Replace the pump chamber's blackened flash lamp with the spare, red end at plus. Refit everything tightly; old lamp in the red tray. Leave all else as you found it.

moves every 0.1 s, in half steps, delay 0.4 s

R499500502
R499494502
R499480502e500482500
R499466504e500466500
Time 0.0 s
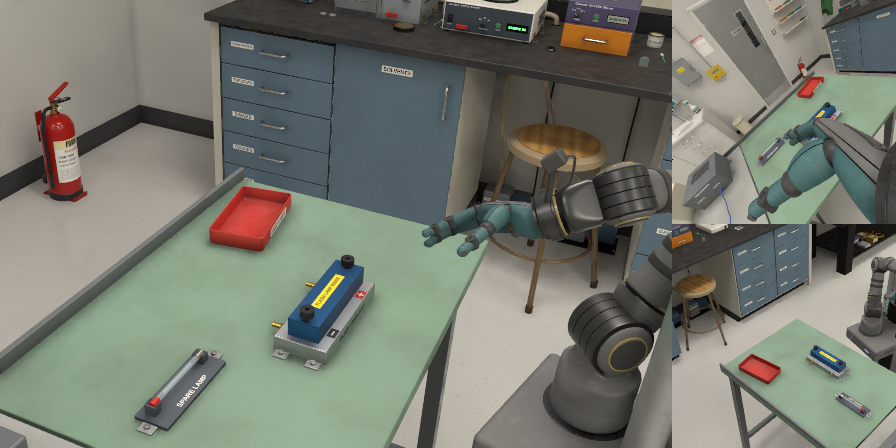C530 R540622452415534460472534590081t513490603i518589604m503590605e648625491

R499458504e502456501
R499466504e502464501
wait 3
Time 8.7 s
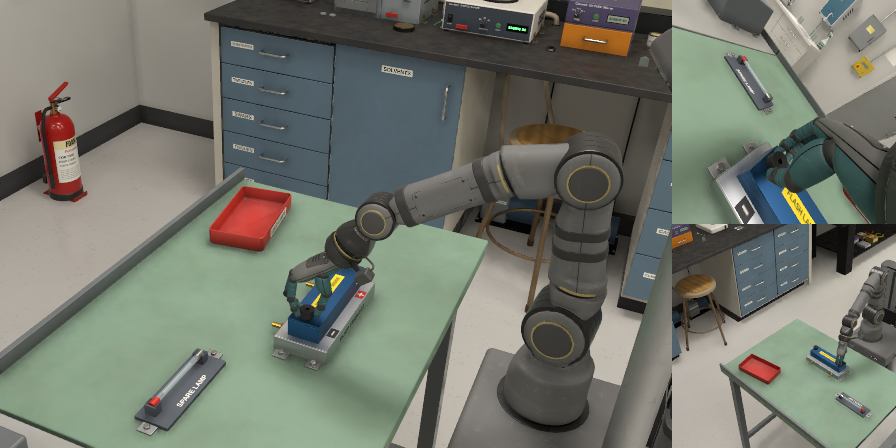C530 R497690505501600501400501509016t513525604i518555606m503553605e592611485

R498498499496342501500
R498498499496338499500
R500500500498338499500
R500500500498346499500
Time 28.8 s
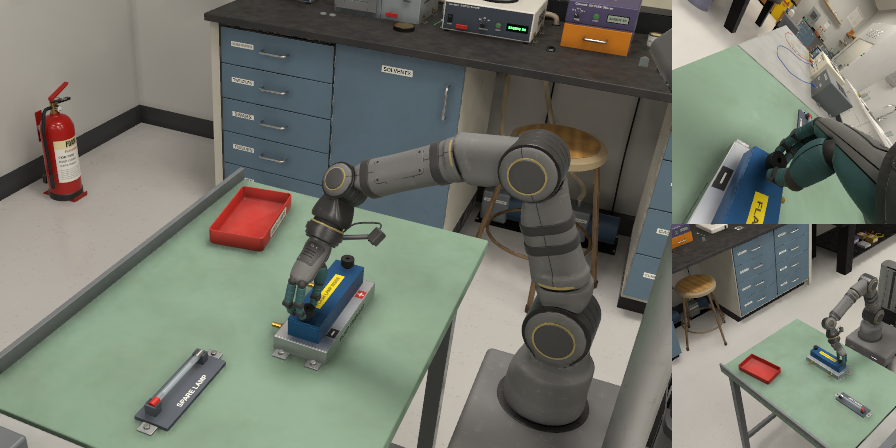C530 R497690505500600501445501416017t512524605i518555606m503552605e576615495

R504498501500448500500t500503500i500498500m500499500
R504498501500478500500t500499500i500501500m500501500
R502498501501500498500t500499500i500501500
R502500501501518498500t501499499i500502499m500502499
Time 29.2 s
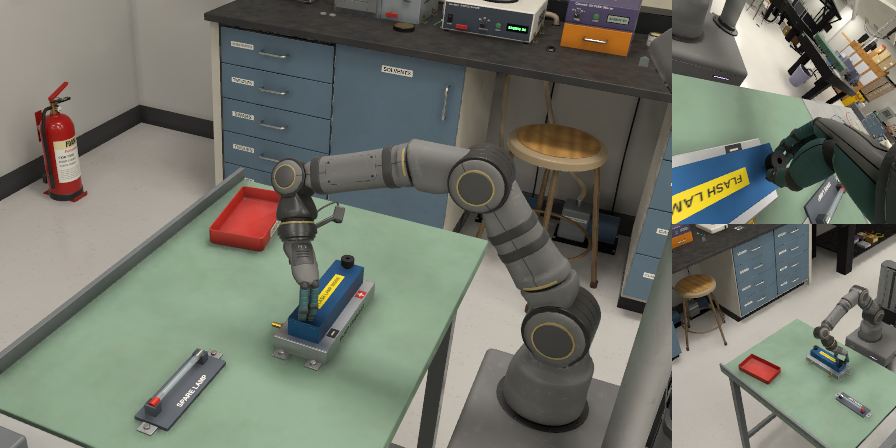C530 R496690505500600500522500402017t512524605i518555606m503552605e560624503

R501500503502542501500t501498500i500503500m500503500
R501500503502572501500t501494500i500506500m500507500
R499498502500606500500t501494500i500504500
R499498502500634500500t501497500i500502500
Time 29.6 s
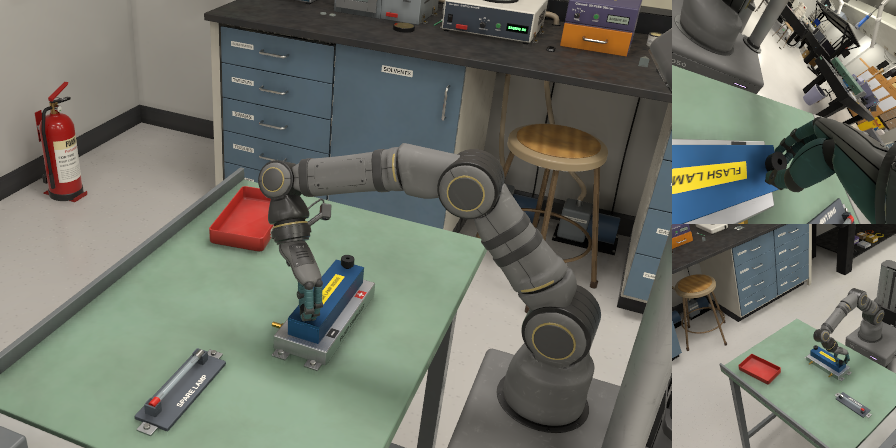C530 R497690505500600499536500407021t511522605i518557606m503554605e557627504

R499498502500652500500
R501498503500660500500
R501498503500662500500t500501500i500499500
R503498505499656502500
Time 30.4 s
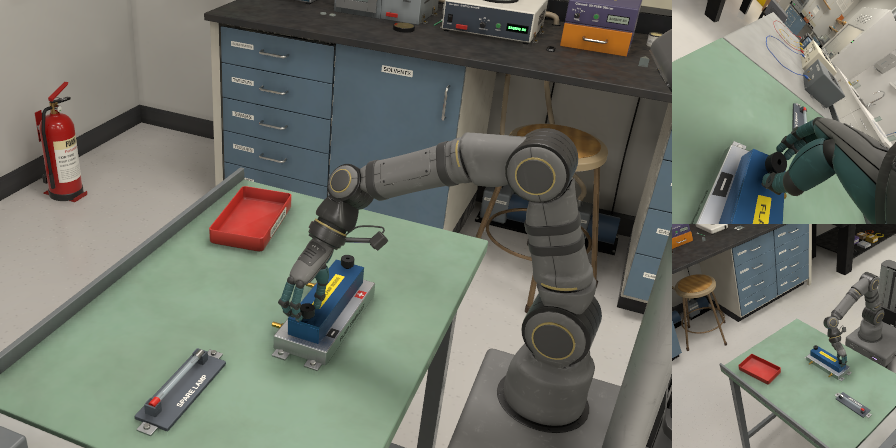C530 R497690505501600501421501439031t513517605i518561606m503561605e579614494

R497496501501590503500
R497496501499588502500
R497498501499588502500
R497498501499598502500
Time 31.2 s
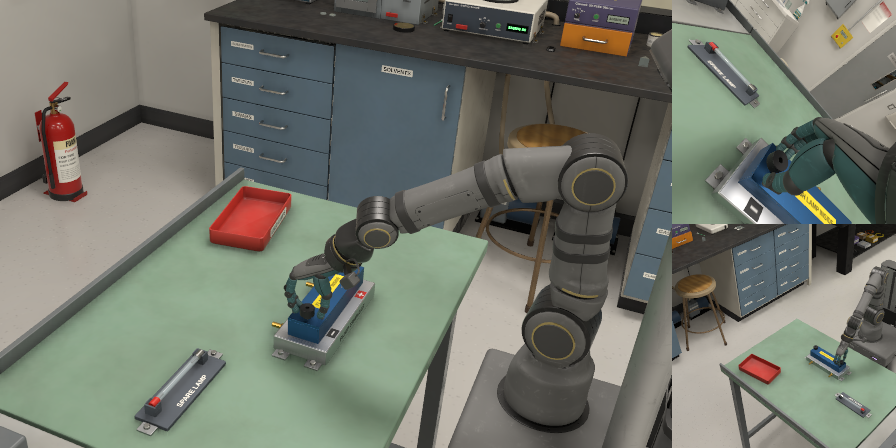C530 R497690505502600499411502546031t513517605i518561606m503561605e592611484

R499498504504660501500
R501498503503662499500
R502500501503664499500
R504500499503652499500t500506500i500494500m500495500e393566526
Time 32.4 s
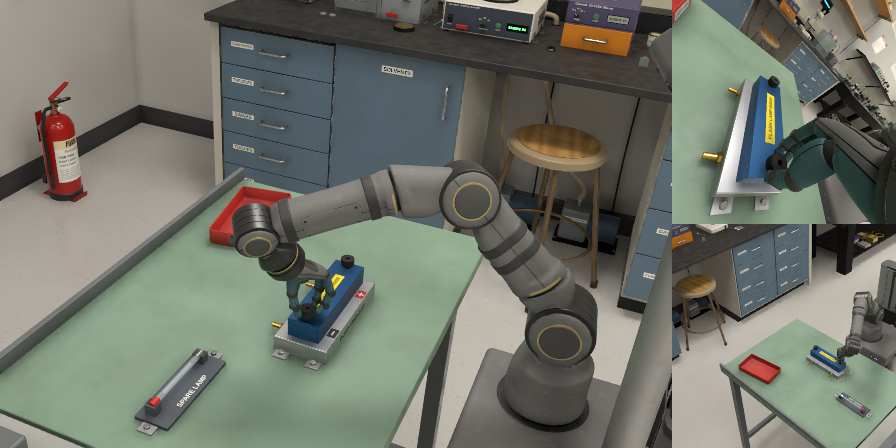C530 R497690505500600500584500555020t513521605i518554606m503554605e553627495

Rt501515497i499490498m501497498
Rt501514497
R500498500
Ri500490497
Rt501514496m500496498
Ri499489496m500495498
hold
Rt501514496
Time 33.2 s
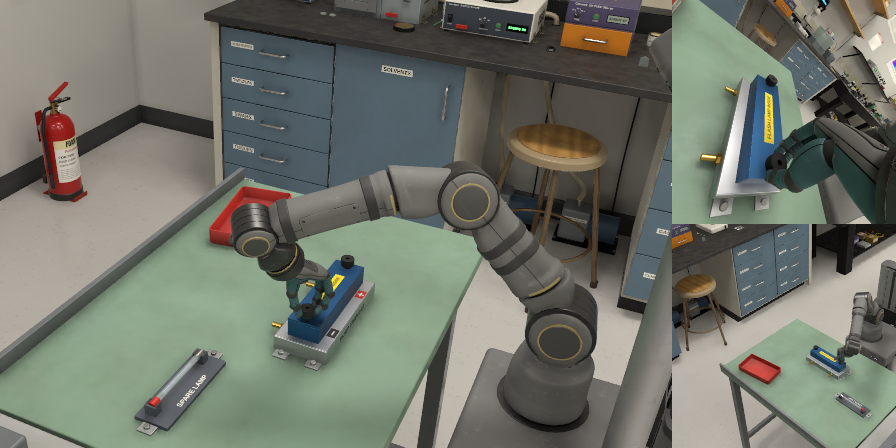C530 R497690505500600500584500554018t513523605i518554606m504552605e553628495

R500498500500496500500t501515496
R500498500500466500500i499488496
R500498500500426500500
R499498502497384501500t502516495m500495498
R499498502500358500500t501517495i500487496m500494498
R499498502500344500500
R499498502502338501500
R502498501500338500500
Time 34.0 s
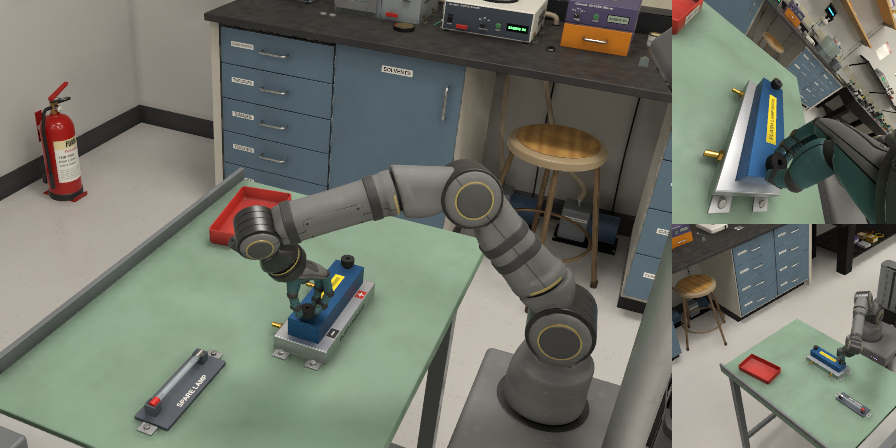C530 R497690505500600500576500565017t513523605i518554606m503552605e555626494

R502500501500340500500
R502500501500354500500
R500500500502372501500
R500500500502388501500
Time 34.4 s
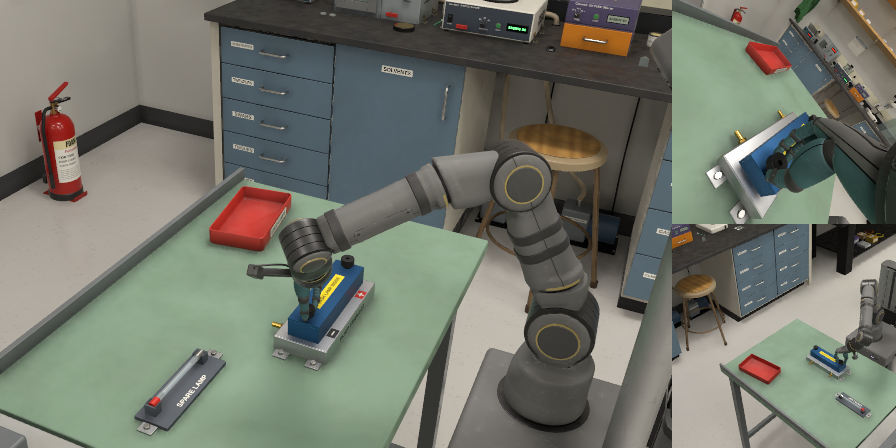C530 R497690505500600499506501600017t512523605i519553606m503552605e571616491

R499500502499400502500
R499500502499406502500
R499498502499412502500
R499500502499412502500
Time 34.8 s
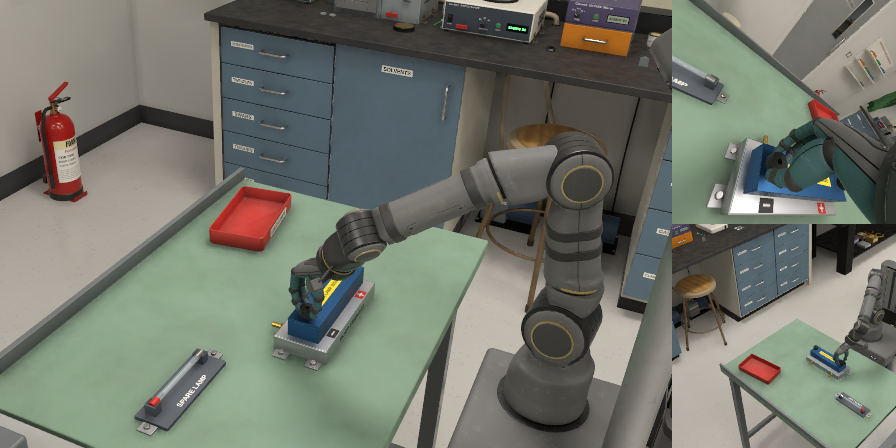C530 R497690505501600499430501572017t513524605i519554606m503552605e589611485

R499500502497404501500
R497500501497392501500
R497498501497378501500
R496498499497362501500
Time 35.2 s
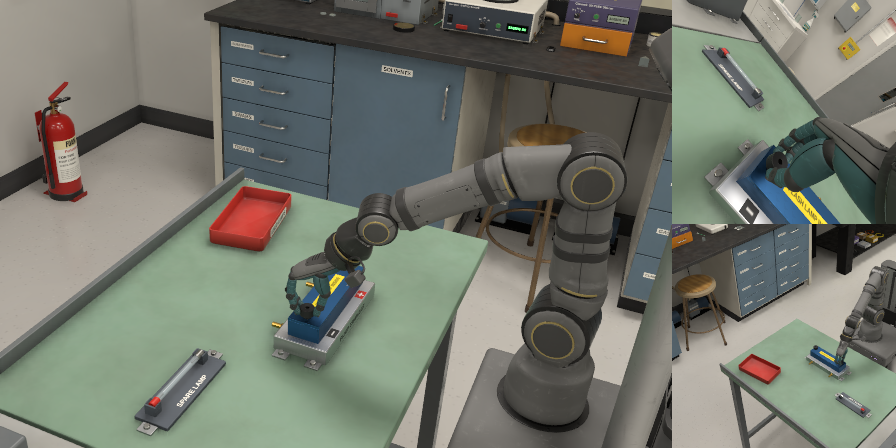C530 R497690505501600500403501526017t513524605i519554606m503553605e592611484

R498498499497350501500
R498498499496342501500
R498498499496338501500
R500498500498338499500
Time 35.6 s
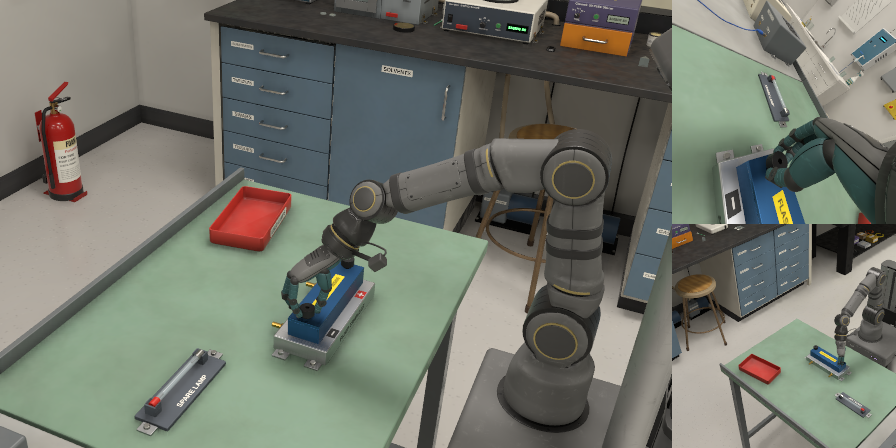C530 R497690505501600501404501471017t513524605i519554606m503553605e587611488

R500500500498350499500
R500500500498378499500
R500500500498414499500t501510497i499492497m501497498
R500498500500452500500t500502500i500499500m500499500
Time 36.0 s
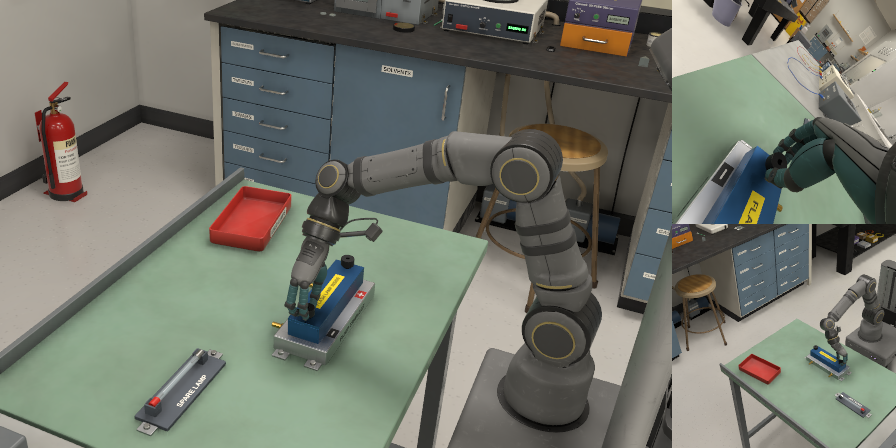C530 R497689505500600501457501410017t513523605i519553606m503552605e572617498

R500498500500480500500t500499500i500501500m500501500
R499498502500500500500t500499500i500502500m500502500
R499500502500520500500t499499500i500502500m500503500
R499500502500544500500t499498500i500502500m500503500
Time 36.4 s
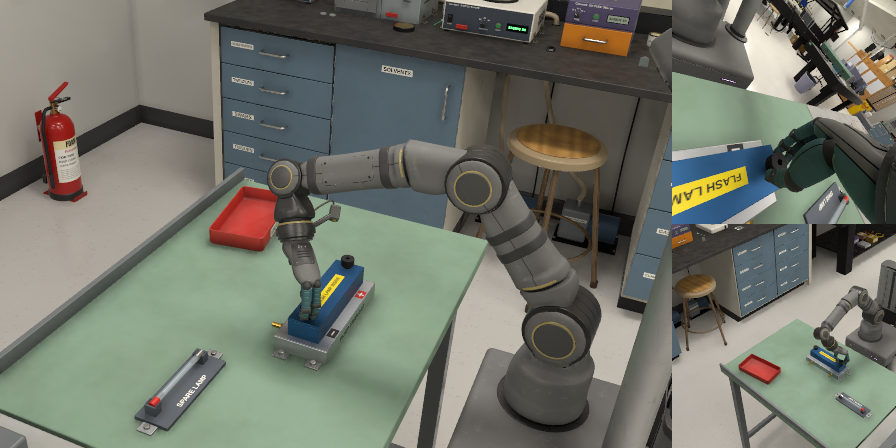C530 R497690505500600500528500404017t513523605i519553606m503552605e558626503

R500500500500576500500t499494500i500507500m500507500
R502500501500610500500t500496500i499505500
R499498502500636500500t500498500
R501498503500652500500t500500499
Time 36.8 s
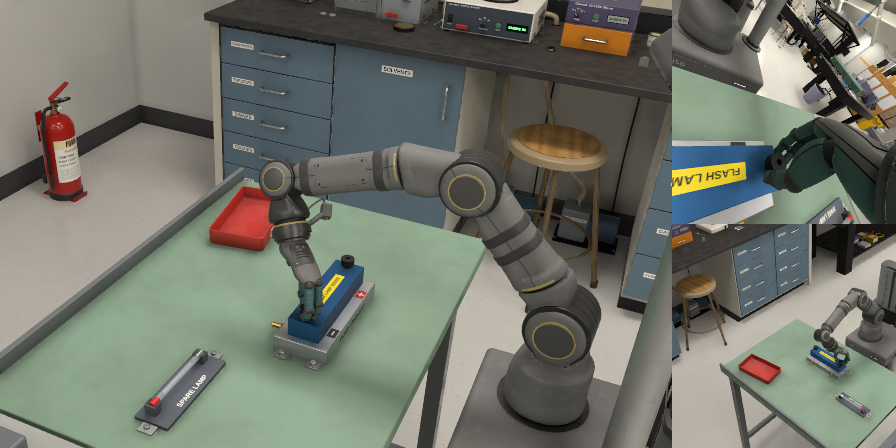C530 R497689505500600500534500406022t513521605i519556606m503554605e557627504

R501498504500660500500i499500499
R501498504500662500500
R501498504499654502500
R501498503499636502500
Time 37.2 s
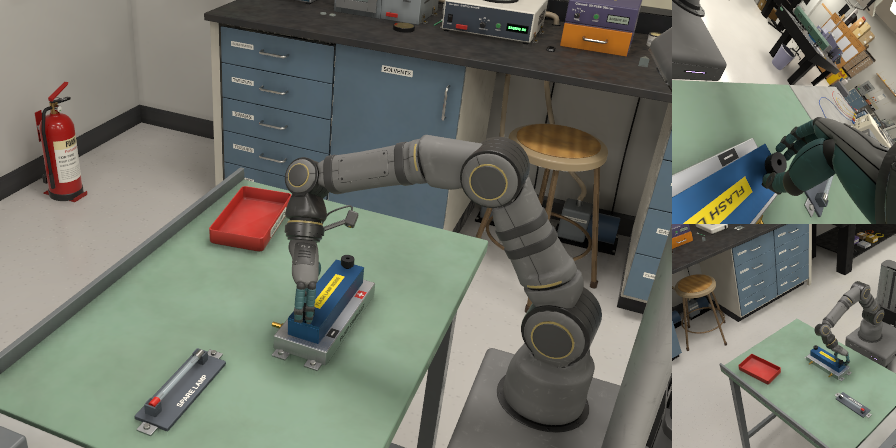C530 R497690505500600501484501401031t513517605i519561606m503560605e566620501

R501500503499616502500
R499500502499602502500
R497498501499594502500
R497496501499590502500
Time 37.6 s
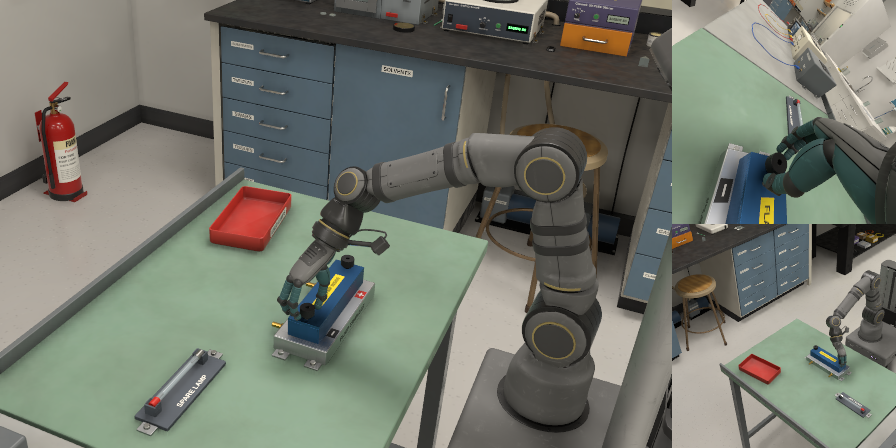C530 R497690505501600501414501449031t513517604i518561605m503561605e583612491

R497496501499590502500
R497498501501592503500
R499500502501602503500
R497498503503614503500
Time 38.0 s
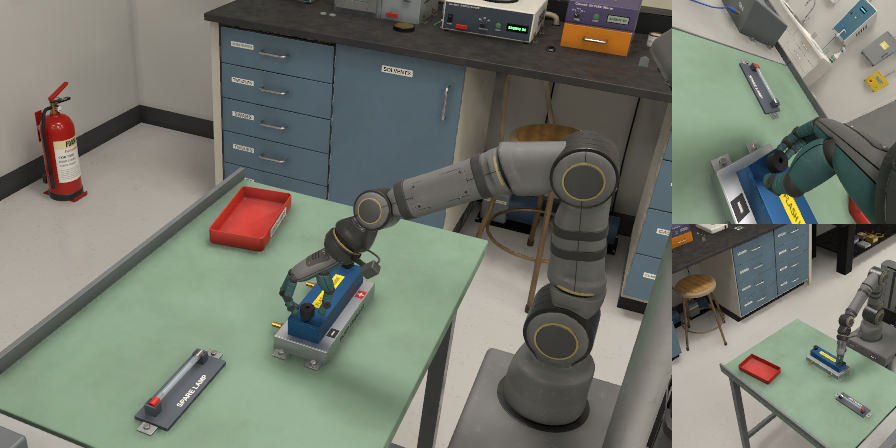C530 R497690505502600500400502508031t513517604i518561605m503561605e591611486

R496496505503630503500
R496494505503644503500
R498496506503654503500
R499498504502660501500
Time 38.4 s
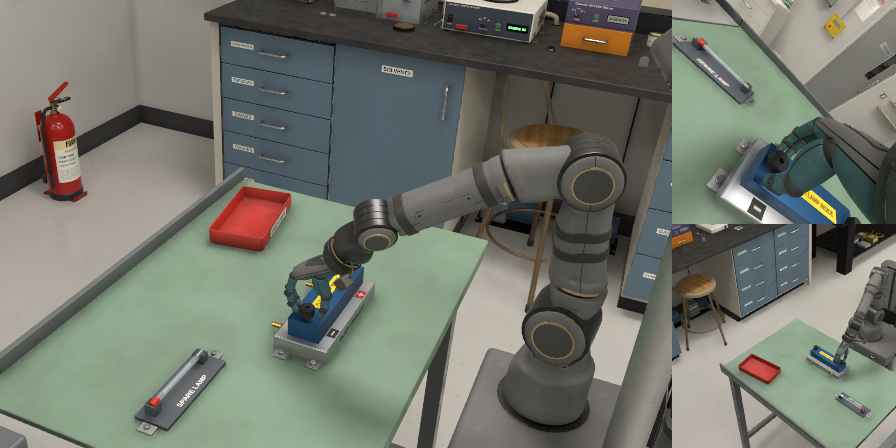C530 R497690505502600499416502554031t513517604i518561605m503561605e591611484

R501500503503662499500
R502500501501662498500m500499500e377570530
R504500499503646497500t500504500i500496500m500495500
R504500499501622498500
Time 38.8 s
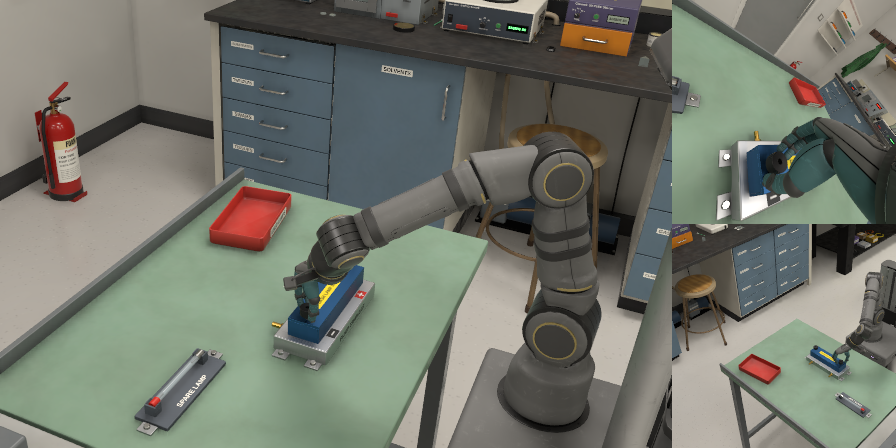C530 R497690505500600499465501594031t513517604i518561605m503561605e579613489

R502500501501586498500t500504500i500496500m500495500
R502498501501548498500t500503500i500496500m500495500
Rt500503500i500496500m500495500
Rt500503500i500496500m500495500
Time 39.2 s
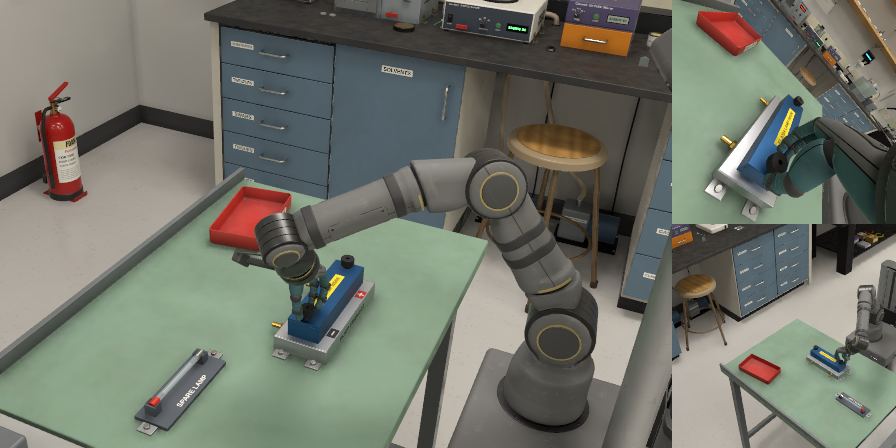C530 R497689505499600499550501586031t513517604i518561605m503560605e559623493

Rt500499500i500501500m500499500
R499500502t500506499i500497499m501498499
R499500502500492500500t501512497i500493498m501497498
R499498502499456502500t501514497i500491498m500496498
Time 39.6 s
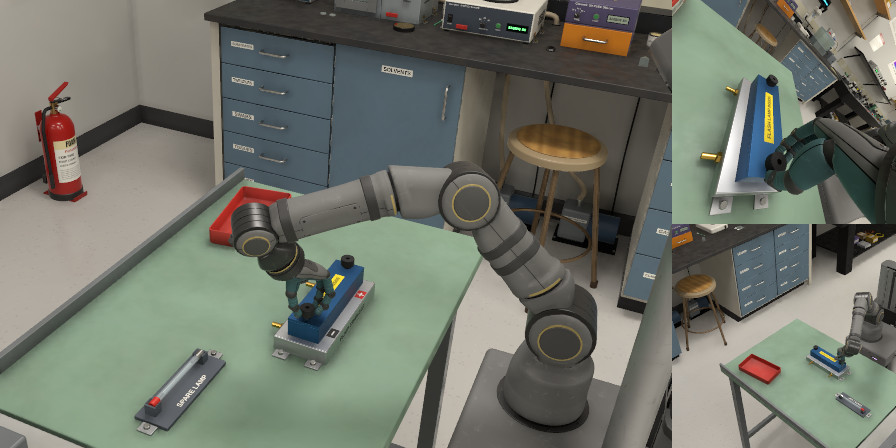C530 R497689505500600500584500554021t513521604i518556605m503553606e553628495

R499496502499416502500t501510497i500494498
R501494504499378502500t501510497i499492498m500495498
R499494504500356500500t501512497i499491498
R499492504502344501500t502514496i499490497m501494498
R499492502502340501500t502515496i500490497
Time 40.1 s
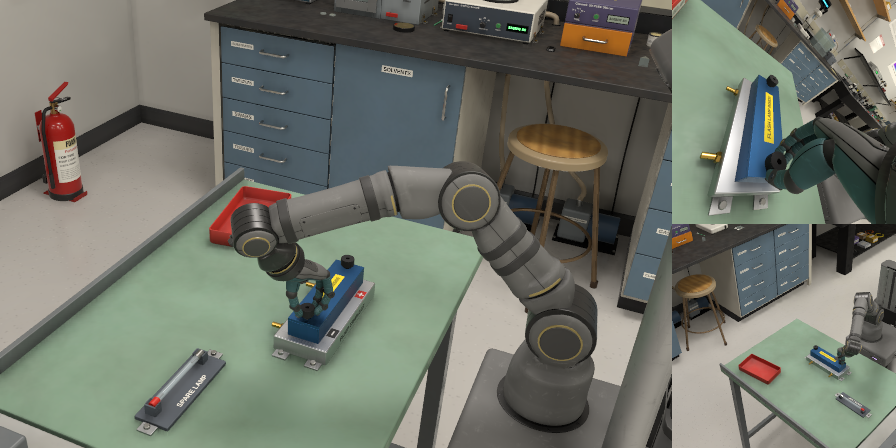C530 R497690505500600500582500558018t513523604i518555605m503552605e554627494

R499492502502338501500
R500494500500342500500t502516495
R498494499500356500500
R498494499500374500500
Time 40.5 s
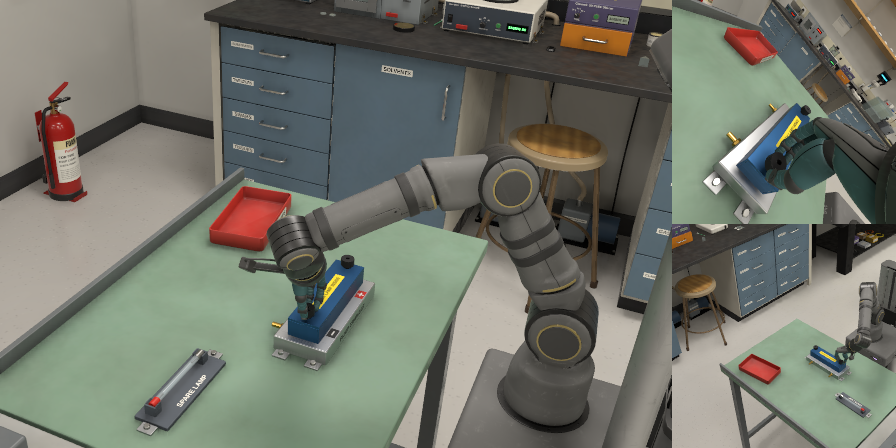C530 R497689505500600499524501597018t512523604i517554605m503552605e567618491

R498494499501388503500
R498494499499398502500
R498494499499404504500t501514496i499488496
R496494501499408502500
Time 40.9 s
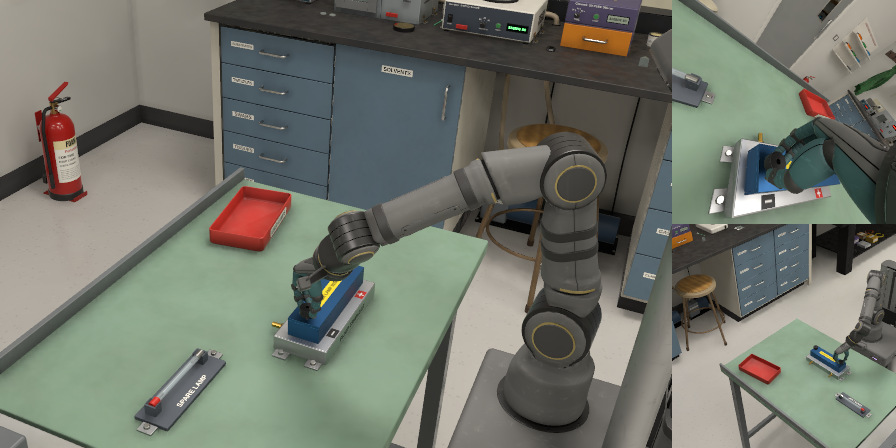C530 R497689505501600499441502581017t513524604i518555605m503551605e587612485

R498494499499406502500
R496494499499396502500
R496494499497388501500
R497494497497372503500
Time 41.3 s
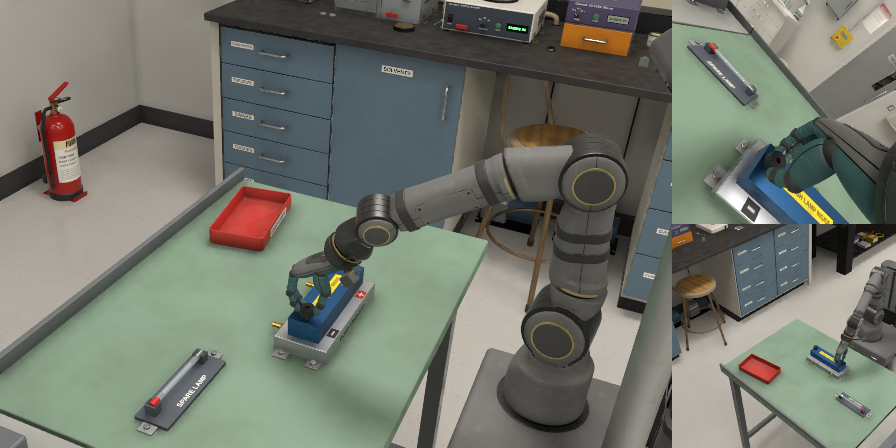C530 R497689505502600500406502534017t513525604i518556605m503552606e593611484

R497492497495358503500
R497494497496344501500
R498498499497340501500
R500500500497338501500
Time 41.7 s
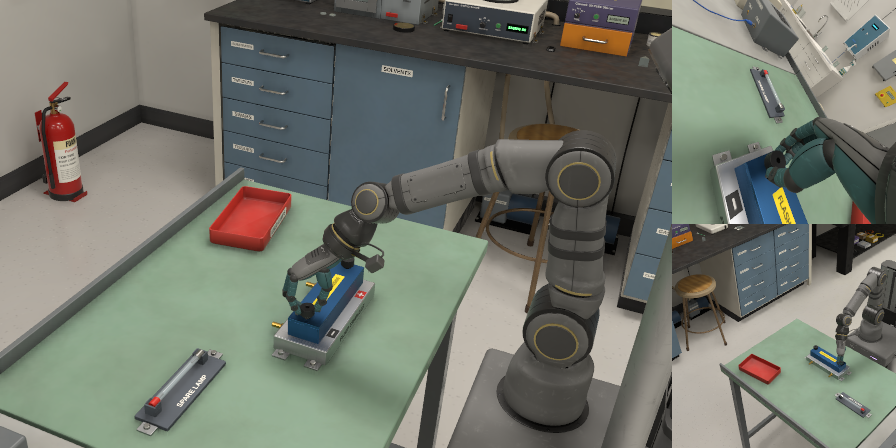C530 R497689506502600502402502481017t514525604i518556605m503552606e589611487

R502500501498338499500
R502498501498360499500
R502498501499390497500
R502498501498430499500
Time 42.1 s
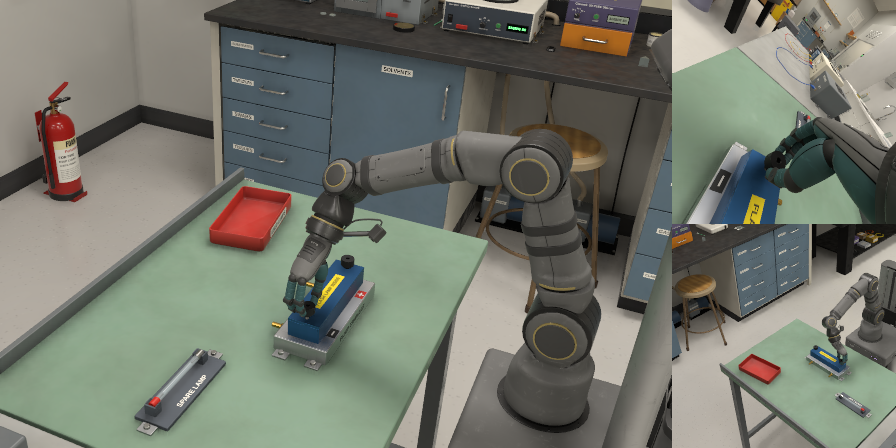C530 R497688505500600501446501416017t513524604i518555605m503552605e574615496

hold
hold
hold
hold
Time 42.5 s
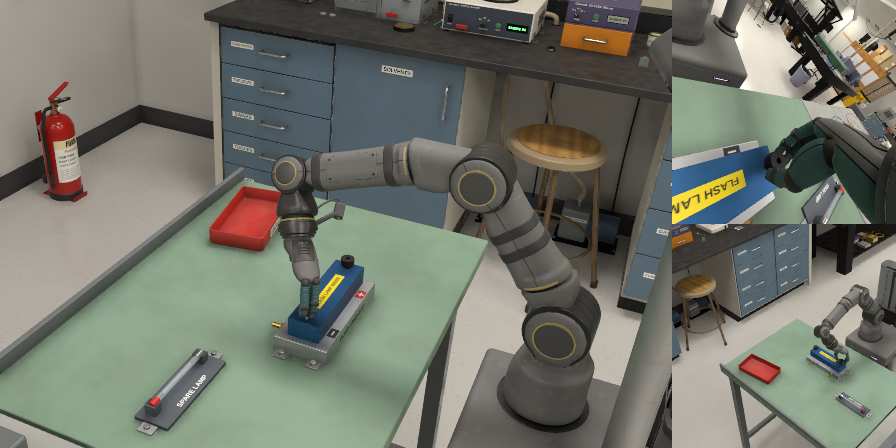C530 R497688505500600500523501403017t513524604i518555605m503552605e559625502

R497486497500518500500
R494476487500538500500
R484474465500568500500
R473484441500590500500
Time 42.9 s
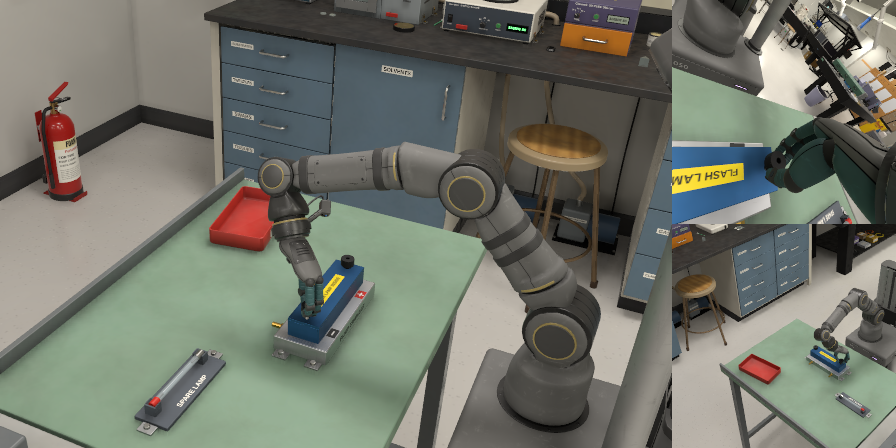C530 R497688505500600500538500407017t513524604i518555605m503552605e557627503

R465496419500608500500
R461508412500620500500
R466526422498622499500
R475544441497618501500
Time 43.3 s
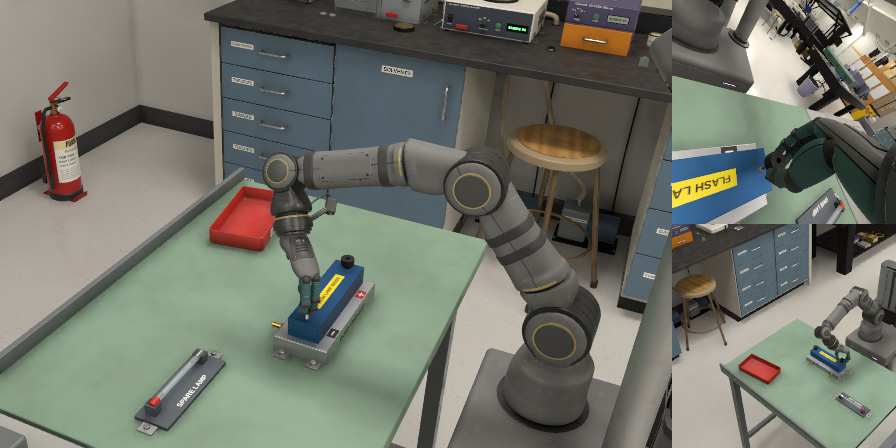C530 R496685503500600500522500403017t513524604i518555605m503552605e559625502

R484560463499608502500
R493570483499598502500
R498570493499586502500
R500566500500576500500
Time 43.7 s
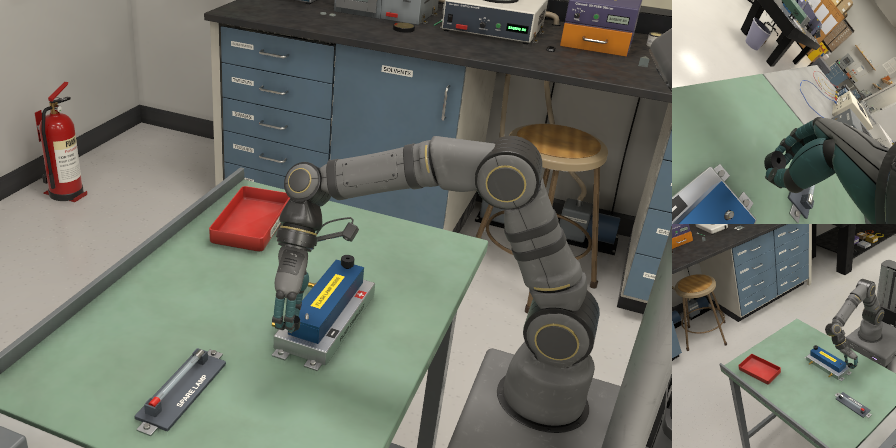C530 R490686490500600501462501407017t513524604i518555605m503552605e569617495

R502556501500564500500
R501548503502552501500
R499538502501540503500
R499528502499530502500
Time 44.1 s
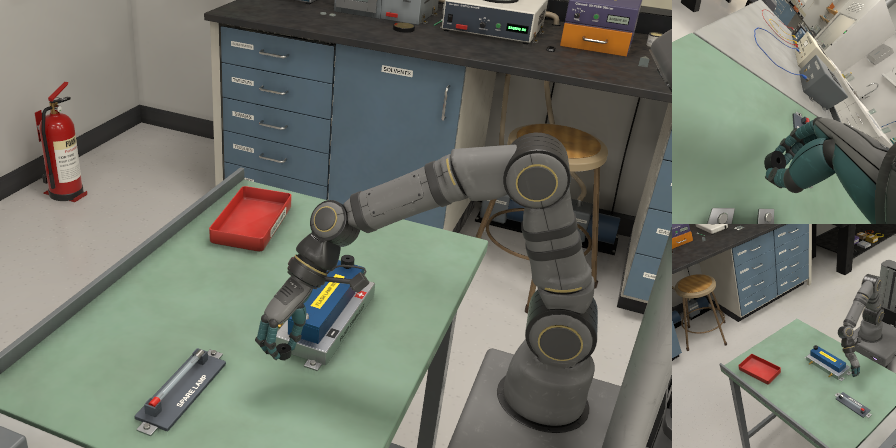C530 R488696485500600500418500442017t513524604i518555605m503552605e576614490

hold
R500506500500508500500
hold
R500500500
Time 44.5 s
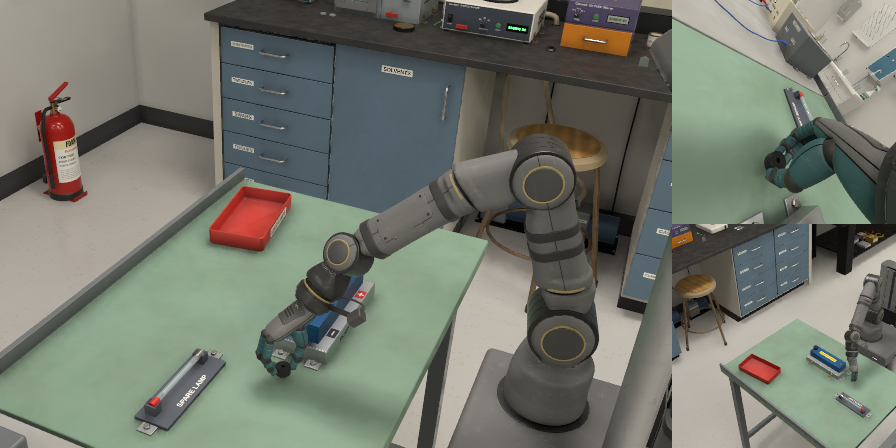C530 R488705485500600500404500471017t513524604i518555605m503552605e577614488

hold
hold
hold
hold
